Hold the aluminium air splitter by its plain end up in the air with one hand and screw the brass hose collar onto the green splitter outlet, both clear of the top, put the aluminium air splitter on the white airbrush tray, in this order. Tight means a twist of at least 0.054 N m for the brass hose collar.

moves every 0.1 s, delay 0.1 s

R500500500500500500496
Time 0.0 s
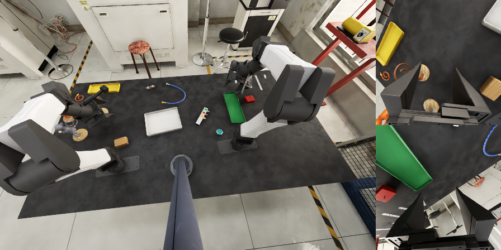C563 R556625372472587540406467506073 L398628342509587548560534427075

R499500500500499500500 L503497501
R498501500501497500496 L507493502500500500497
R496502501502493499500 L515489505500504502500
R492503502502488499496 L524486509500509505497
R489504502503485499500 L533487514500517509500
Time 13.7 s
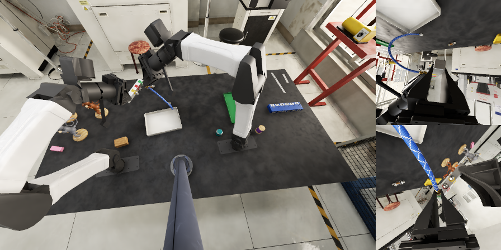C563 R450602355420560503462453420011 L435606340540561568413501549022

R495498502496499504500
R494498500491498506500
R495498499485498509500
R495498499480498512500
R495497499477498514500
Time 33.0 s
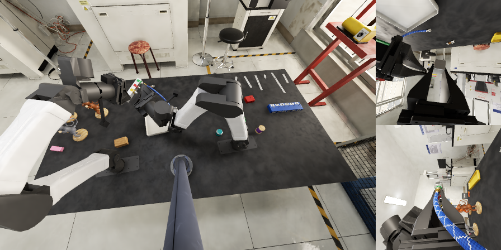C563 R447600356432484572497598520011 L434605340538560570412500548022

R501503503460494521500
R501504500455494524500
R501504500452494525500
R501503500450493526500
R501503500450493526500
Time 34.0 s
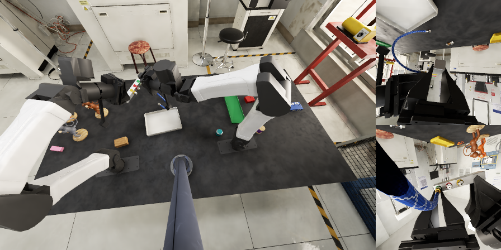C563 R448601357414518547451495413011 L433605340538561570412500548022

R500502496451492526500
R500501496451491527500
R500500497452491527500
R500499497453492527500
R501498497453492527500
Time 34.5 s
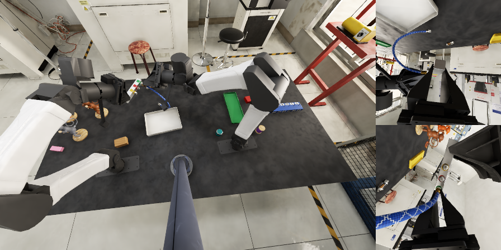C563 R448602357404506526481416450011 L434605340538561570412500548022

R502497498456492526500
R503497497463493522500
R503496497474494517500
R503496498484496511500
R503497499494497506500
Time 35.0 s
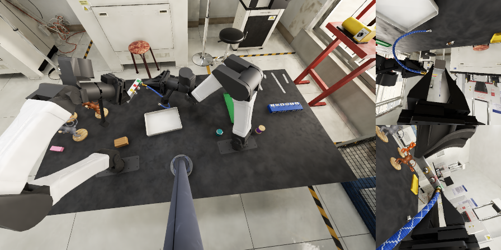C563 R448602357403485520518403513011 L434605340539560570412500548022

R503497499499498503500
hold
hold
R502498498501499501519
hold
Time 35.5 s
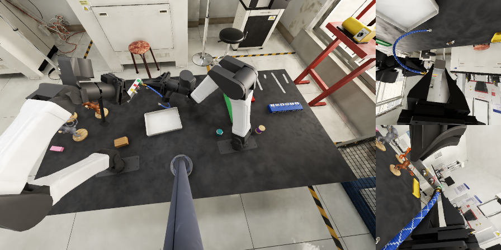C563 R449602357403484520520403515015 L434605341539560570412500548022

hold
R502497498
R501497498505499500505
R501497498512500496500
R500497498522502490500
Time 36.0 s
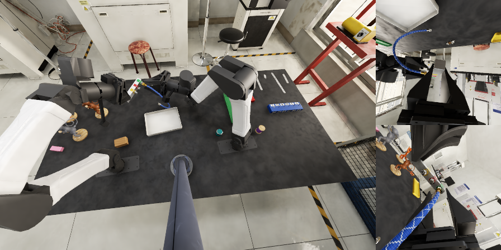C563 R449602356403485519517402509035 L434605341539560570412500548022

R500496498535505483500
R500496499546506477500
R501496501551507473500
R501498499553507472500
R501500498553507471500
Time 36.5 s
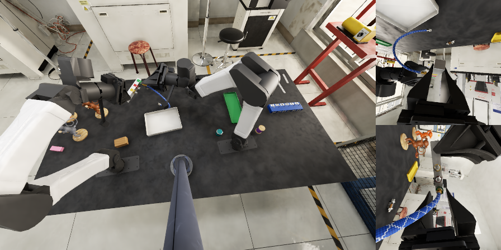C563 R449602356403506525482417447035 L434605340539560570412500548022

R501501499553507471500
R501499501554507471500
R501497501554507471500
R500495501554507471500
R499494501555507471500
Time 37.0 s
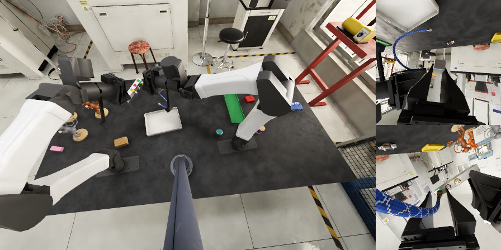C563 R449603356415520549451507413035 L434605340539560570412501548022

R497495502554507472500
R497497501554507472500
R497500500554507471500
R498501500552507471500
R498501499550507472500
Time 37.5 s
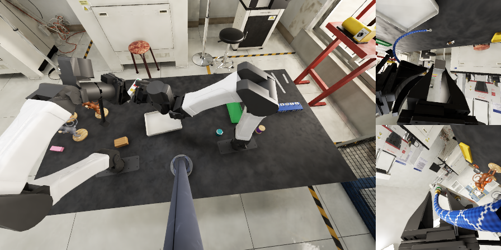C563 R448601357429501570470590468035 L434605340539560570412501548022

R499500498544506475500
R501501498532505482500
R501501498520503489500
R500502498510501495500
hold
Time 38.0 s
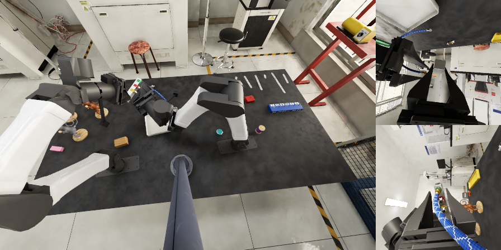C563 R448600356432482572501597525035 L434605340539560570412501548022

hold
R500503500500500499465
hold
hold
hold
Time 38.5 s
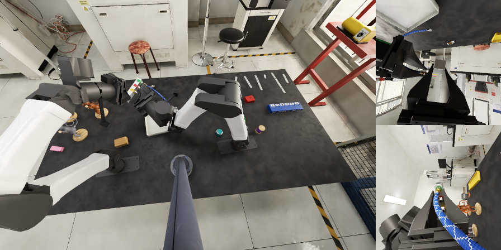C563 R448600356432481571502596527011 L434605340539560570412501548022

R500503500499500500500
R500503501494499502500
R500503502487498506500
R500504501475496513500
R500504503464495518500
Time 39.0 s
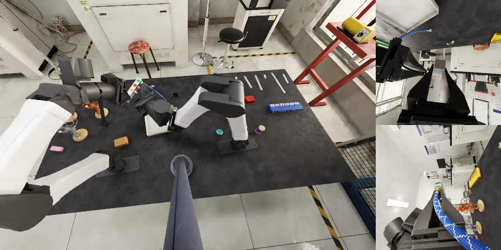C563 R448600356431489572488599504011 L434605340538560570412500548022

R501504503456494523500
R501504500452494525500
R501504500451494525500
R501504500450493525500
R501504499451493525500
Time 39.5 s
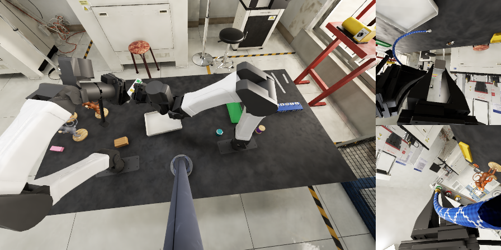C563 R448600357423512563454558433011 L434605340538561570412500548022

R501504498451493525500
R501504498450493525500
R501504497450492525500
R500503497451492525500
R500502496451492526500
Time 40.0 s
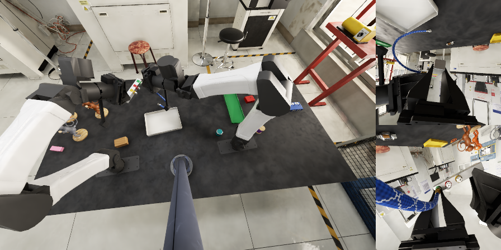C563 R448601357411518542454476414011 L434605340538561570412500548022

R500501496452492526500
R499500497452491527500
R499499497453491527500
R500498497452491527500
R501497498455492526500
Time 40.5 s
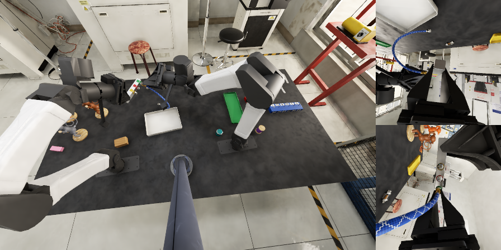C563 R448602357402499522495404472011 L434605340538561570412500547022

R502496497459493524500
R503496497468494520500
R504496497479495514500
R503497497490496508500
hold
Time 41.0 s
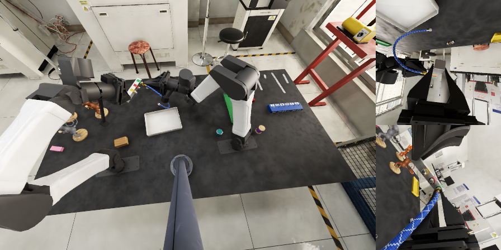C563 R448602357403484520519403515011 L434605341539560570412501548022

hold
R502498498501499502519
hold
R502498499
hold
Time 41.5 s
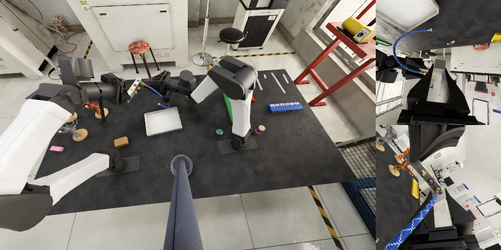C563 R449601357404482520521403515030 L434605341539560570412501548022

R501500498501499500505
R500500499507500496500
R500500499515502492500
R500498499528504485500
R500497499541505479500
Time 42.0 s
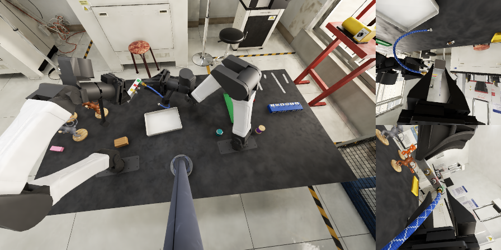C563 R448602356402490519509401496035 L434605341539560570412501548022

R501496501549506475500
R501498500553507473500
R501500498553507471500
R501501498553507470500
R501499501553507471500
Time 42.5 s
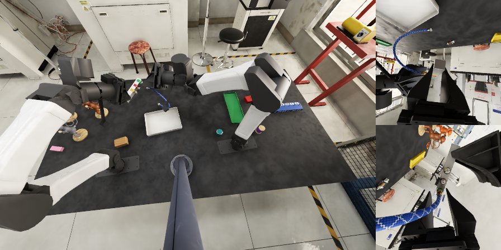C563 R449603356407515533464446424035 L434605341539560570412501548022

R501497502555507471500
R501496502555506471500
R500495501555507471500
R498495502554507472500
R496496502554507472500
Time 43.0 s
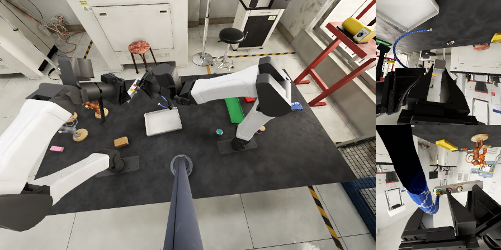C563 R449602357421515560453548426035 L434605341539560570412501548022

R496499501553507471500
R497501500553507470500
R498502499551507471500
R500501498549506473500
R501501498538505479500
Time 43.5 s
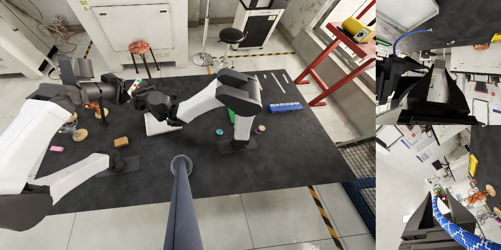C563 R447601357431491572488599501035 L434605341539560570412501548022

R501500498527504486500
R500500497515502493500
hold
hold
hold
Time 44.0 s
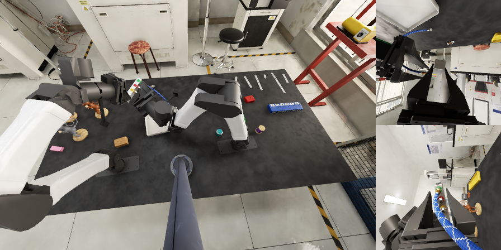C563 R448600356433481571501596527035 L434605341539560570412501548022

R500503501500500499465
hold
hold
hold
R499503500499500500500
R499503500494499502500
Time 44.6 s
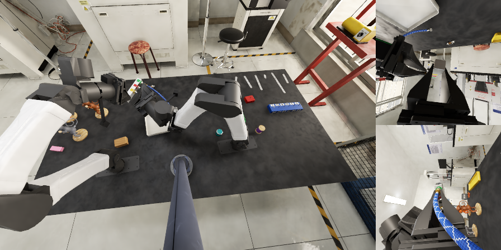C563 R448600356432481571501596527011 L434605341539560570412501548022

R500503502487498506500
R500503503475496512500
R499504503464495518500
R500504501456494523500
R500504500453494524500
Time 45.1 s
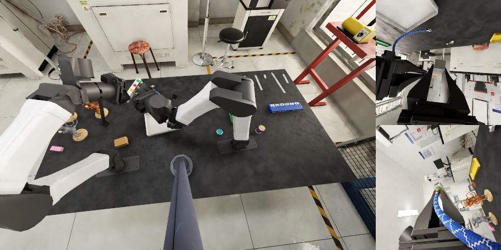C563 R448600357429499571472592474011 L434605340538561570412500548022

R501504500451493525500
R501504499451493525500
R501504498450493526500
R501504498450493525500
R501504497450492525500
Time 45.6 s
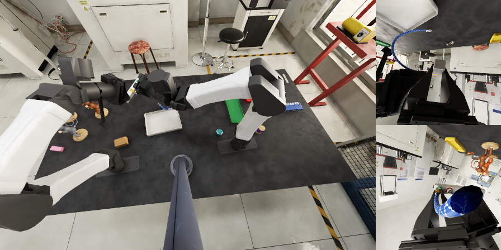C563 R448601357419516557450533420011 L434605340538561570412500548022

R501504496450492525500
R500503496451492525500
R500502496451492526500
R500501496451492526500
R500500496452492526500
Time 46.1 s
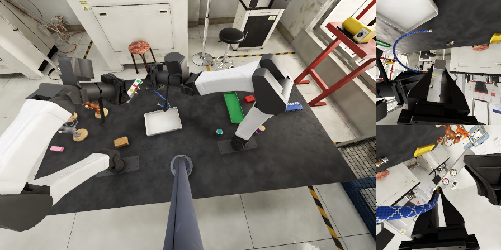C563 R448602357407513533465442427011 L434605340538561570412500548022

R500499497452492527500
R500498497452492527500
R501497497455492526500
R502496498459492525500
R503496497468493520500
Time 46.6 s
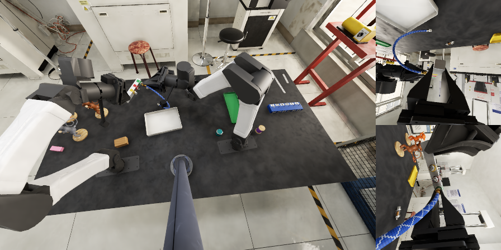C563 R448602357403489520511401500011 L434605340538561570412500548022

R504496497479495514500
R504496498489497508500
hold
hold
R502497498501499502519
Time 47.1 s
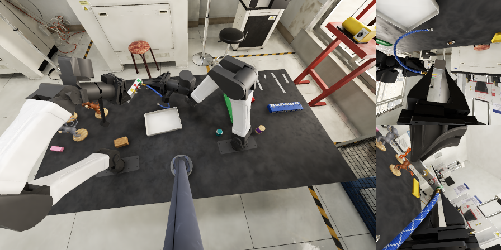C563 R448602357403484520519403515011 L434605340539560570412501548022

hold
R502498499
hold
R501501499501499499505
R500501499506500496500
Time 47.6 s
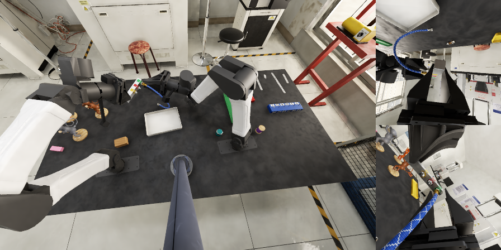C563 R449601356403483519520403513035 L434605340539560570412501548022

R499501499514502492500
R499499499528504485500
R500497500541505479500
R502496501549506475500
R502497500553506473500
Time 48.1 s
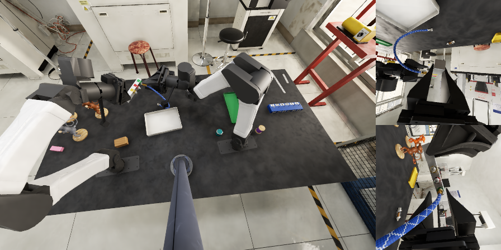C563 R449602356403503523487411455035 L434605340539560570413501548022

R501499498553506471500
R501501499554507470500
R501500500554507471500
R501498501555507471500
R500495502555507471500
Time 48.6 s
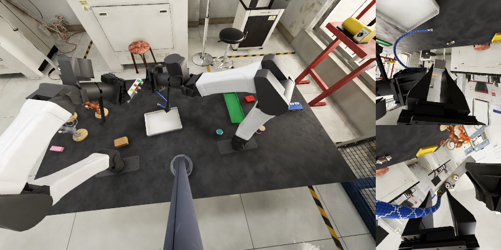C563 R449603356412520543454487412035 L434605340539560570413501548022

R499494502554507472500
R498494502554507472500
R496496502554507472500
R496499501554507471500
R497502500553507471500
